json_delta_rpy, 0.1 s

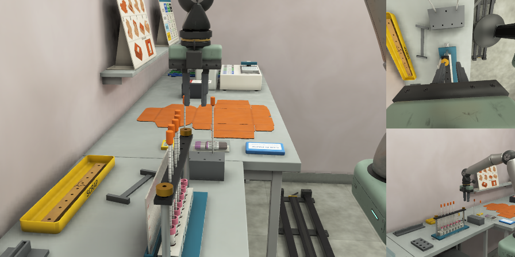R 528 35 239, 0 -1 -100, -100 0 0, 26. Camera 451 895 442, 9 -95 -30, -100 -9 0

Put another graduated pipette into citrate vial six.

{"arm": {"position": {"x": -5.1, "y": -22.1, "z": -0.1}}}
